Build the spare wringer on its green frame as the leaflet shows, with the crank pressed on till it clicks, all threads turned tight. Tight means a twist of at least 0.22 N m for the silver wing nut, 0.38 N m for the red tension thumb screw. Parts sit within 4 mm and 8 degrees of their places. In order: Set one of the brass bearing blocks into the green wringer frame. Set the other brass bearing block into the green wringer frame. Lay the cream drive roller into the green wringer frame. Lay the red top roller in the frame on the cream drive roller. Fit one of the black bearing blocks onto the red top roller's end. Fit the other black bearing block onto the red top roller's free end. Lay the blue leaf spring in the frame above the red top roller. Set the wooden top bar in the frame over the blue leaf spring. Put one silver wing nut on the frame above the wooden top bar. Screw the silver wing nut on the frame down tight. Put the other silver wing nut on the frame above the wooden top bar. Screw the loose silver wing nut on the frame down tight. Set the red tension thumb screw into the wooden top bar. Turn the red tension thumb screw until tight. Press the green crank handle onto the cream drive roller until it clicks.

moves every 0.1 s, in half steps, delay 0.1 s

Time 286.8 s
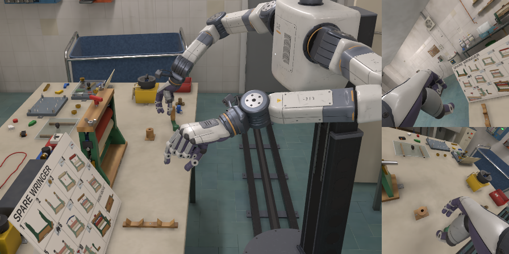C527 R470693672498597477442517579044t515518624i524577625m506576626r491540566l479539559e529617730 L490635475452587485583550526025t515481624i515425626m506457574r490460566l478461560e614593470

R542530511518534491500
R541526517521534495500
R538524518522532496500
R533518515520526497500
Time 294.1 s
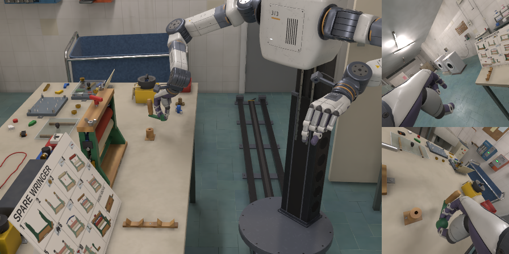C527 R466698676499600500434500575020t515526624i523560626m506562625r490543556l478542551e484624735 L576634502465586464560550563025t515481624i515425626m506457574r490460566l478461560e685593557

hold
hold
hold
hold
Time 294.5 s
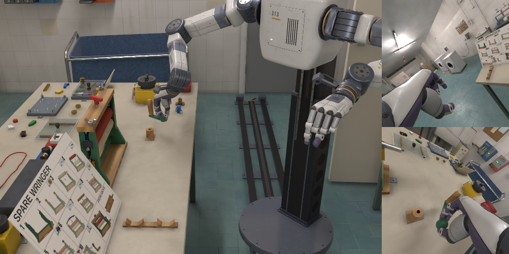C527 R466698675499600500434500575020t515526624i523560626m506562625r490543556l478542551e484624734 L576635500466587464560550563025t515481624i515425626m506457574r490460566l478461560e686593558

hold
hold
hold
hold
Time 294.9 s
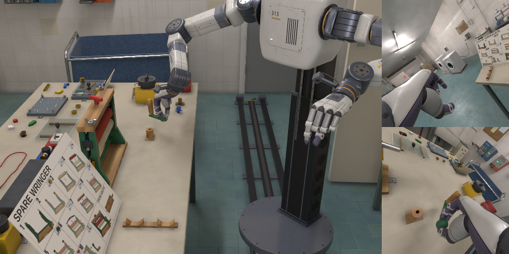C527 R466698675499600500434500575020t515526624i523560626m506562625r490543556l478542551e484624734 L576635501465587464559550563025t515481624i515425626m506457574r490460566l478461560e686593558

hold
R488496501490504497500 L486504518501502503500
R477494501480508494500 L470512536502506505500
R464492504473510491500 L450520557503508508500
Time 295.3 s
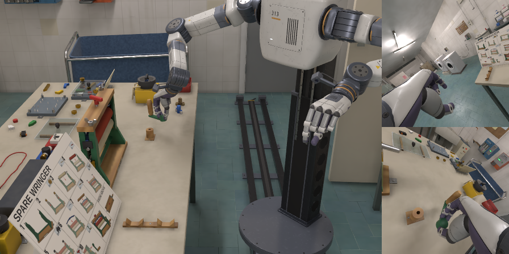C527 R465698675501600495436504576020t515526624i523560626m506562625r490543556l478542551e484624735 L574635503464586465559550563025t515481624i515425626m506457574r490460566l478461560e686593558

R461492505470512489500 L436522571502510510500
R460492504465514489500 L430524578503510511500
R461492502465514489500 L428526582503512511500
R461492502467512490500 L429526580503512511500e441500467
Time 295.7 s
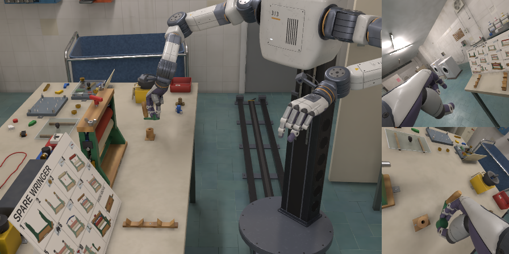C527 R457696675507596473444527578020t515526624i523560626m506562625r490543556l478542551e486619743 L561640518456584469560553560025t515481624i515425626m506457574r490460566l478461560e679592553

R461492502467512490500 L427528579503512511500e428500465
R461492502465512489500e508488520 L426528581502512513500e425506467
R461492502466514487500e509484525 L429526580502510513500e423516471
R462494503465514489500 L429526580505510512500e418522475
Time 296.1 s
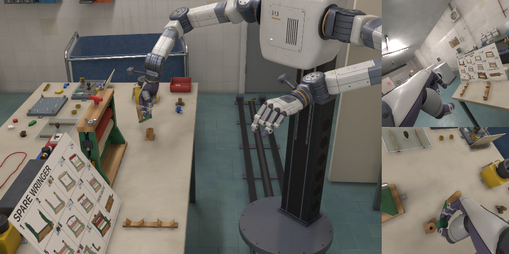C527 R450695674511587453453547575020t515526624i523560626m506562625r490543556l478542551e488615750 L547645532448581474560557556025t515481624i515425626m506457574r490460566l478461560e665593546

R461492502467512490500 L429526580505512512500e416526479
R462494503467512490500 L430526578503512511500e411530485
R463494501467512490500t501518495 L429528580503512511500e408536490
R461494502467514490500 L427526579502510513500e408538495
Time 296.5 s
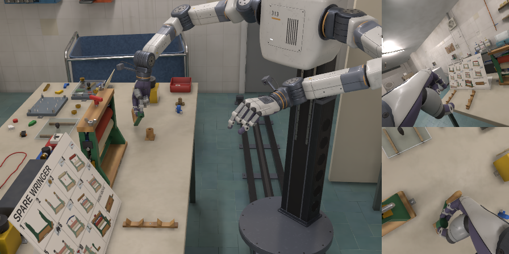C527 R441693673513570430466570563020t516526624i523560626m506562625r490543556l478542551e489613754 L530651551438577482560561552025t515481624i515425626m506457574r490460566l478461560e647598541

R462496500468514488500 L429526580502510513500e409542502
R463496501468512488500 L429526580503512511500e409542509
R464494499465512489500 L429528580503512511500e411542515
R463496501465514489500 L430528578503512511500e414548523
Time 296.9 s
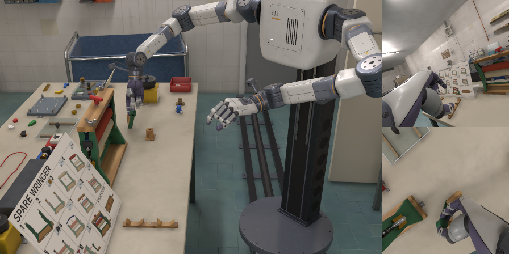C527 R433691673511550414478585547020t515526624i523560626m506562625r490543556l478542551e490614755 L514656568431571488559565549025t515481624i515425626m506457574r490460566l478461560e628607541

R462496498467514490500 L429526580502512513500e417550529
R462496498467514490500 L428526578502510513500e419548534
R464496499467512490500 L428526578503510511500e421546540
R465498498466512487500t500518495 L429526580503512511500e424546546
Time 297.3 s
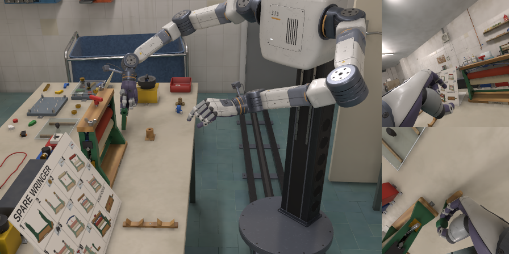C527 R425689672505527404489596527020t515526624i523560626m506561624r490543556l478542551e491618753 L499661585425565495557569546025t515481624i515425626m506457574r490460566l478461560e610616547

R464496495466514487500 L429526580502512513500e427542550
R466496482469512491500 L430526578502512513500e430542556
R473496470474510493500 L429528580503510511500e432542561
R482496461485506494500 L430526578503510511500e436540566
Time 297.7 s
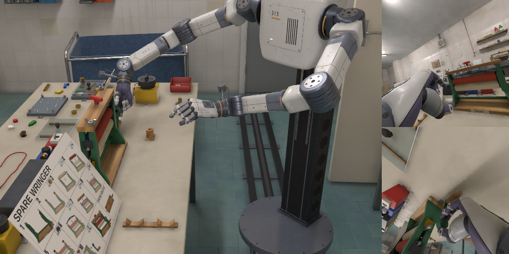C527 R418688671499507400497600507020t515526624i523560626m506562624r490543556l478542551e491627747 L485666600420560502555572543025t515481624i515425626m506457574r490460566l478461560e595626557

R493498462 L429526580503512511500e438538571
R498498474 L429526580503512511500e441534578
L430526578502510513500e444534586
L431524577502510513500e458548593
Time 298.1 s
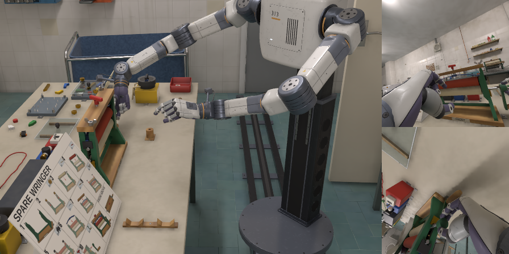C527 R416688663496500400500600500020t514526624i523560626m506562624r490543556l478542551e489630741 L470671616416553510553575540025t515481624i515425626m506457574r490460566l478461560e581633572

L436524571503510511500e475556595
L453520552503508508500e488548579
L471514534502506505500e492530559
L485506517e498516530
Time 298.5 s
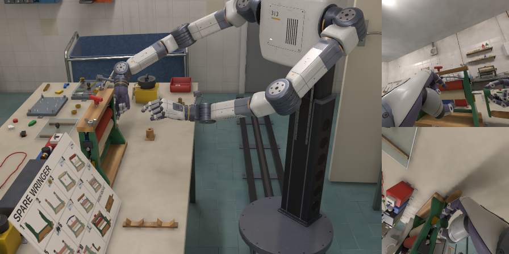C527 R416688663496500400500600500020t514526624i523560626m506562624r490543556l478542551e489630741 L456676632413546518549578538025t515481624i515425626m506457574r490460566l478461560e575643591

Le499506511
hold
L501500498
hold
hold
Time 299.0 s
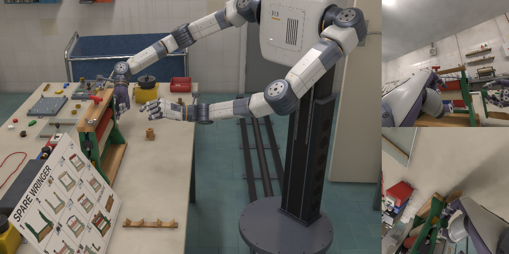C527 R416688663496500400500600500020t514526624i523560626m506562624r490543556l478542551e489630741 L455677633413545519549579538025t515481624i515425626m506457574r490460566l478461560e574645595

hold
R500500500502500496500
R500500500506500492500
R499500502509500491500
R499500502509500491500
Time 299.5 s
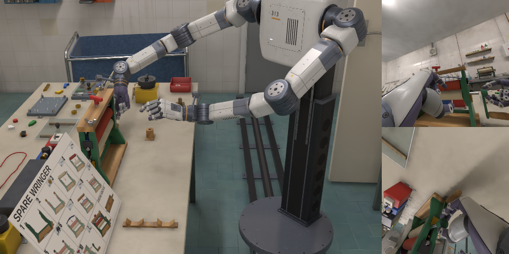C527 R416688663496503400504600503020t514526624i523560626m506562624r490543556l478542551e489630740 L455677633413545518549579538025t515481624i515425626m506457574r490460566l478461560e574645595

hold
hold
R500498500
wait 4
R500500491503500499500
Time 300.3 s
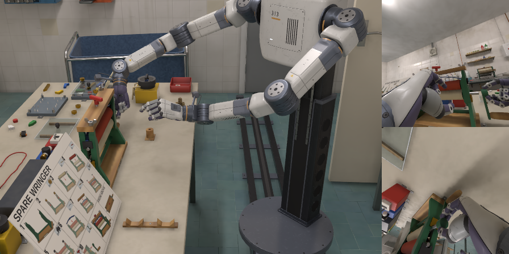C527 R416688664496506400506600506020t514526624i523560626m506562624r490543556l478542551e488628739 L455677633413545519549579538025t515481624i515425626m506457574r490460566l478461560e574645595

R499500481
R499500477
R499500479
hold
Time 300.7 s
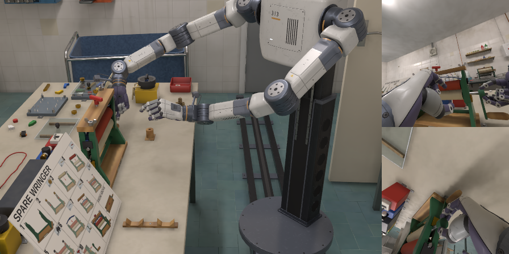C527 R415688661497507400507600507020t514526624i523560626m506562624r490543556l478542551e487629737 L455677633413545518549579538025t515481624i515425626m506457574r490460566l478461560e574645595

hold
hold
R500500491t503521494i499489496m500487495
R499500479t503527491i498486494m499484493
R499500472t503528490
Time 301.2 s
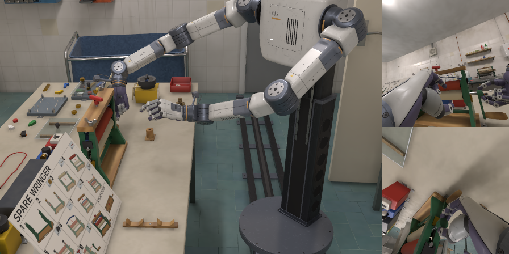C527 R415688659497507400507600507020t514526624i523560626m506562624r490543556l478542551e487629736 L455677633413545519549579538025t515481624i515425626m506457574r490460566l478461560e574645595

R500500475m499484492
R500498473t504528490
R501498464
R499498459
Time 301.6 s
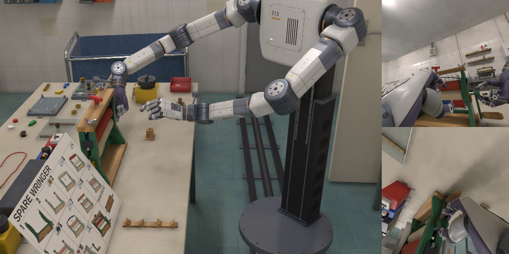C527 R415688656496508400507599508018t514526624i524559625m506561625r490543556l478542551e486629734 L455677634413545518549579538025t515481624i515425626m506457574r490460566l478461560e574645595

R499498454t504530489m500487494
R501496455
hold
hold
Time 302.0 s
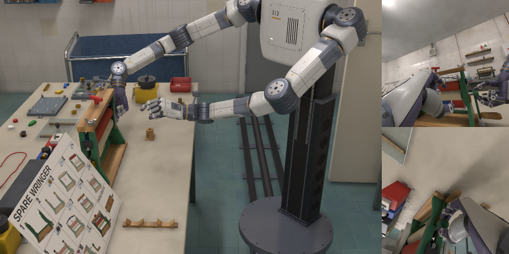C527 R415688656495509401507599509018t514526624i524558624m506561624r490543556l478542551e486629733 L455676635413545518549579537025t515481624i515425626m506457574r490460566l478461560e574645595

hold
R501498467
R501498480
R501498489
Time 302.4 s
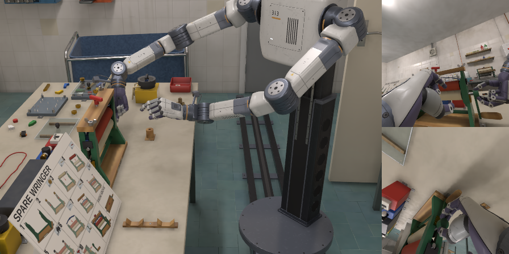C527 R415688656496509400507599509018t514526624i524559624m506561624r490543556l478542551e486629734 L455676634413545518549579537025t515481624i515425626m506457574r490460566l478461560e574645595

R501498498
R504498502
R502498505
hold
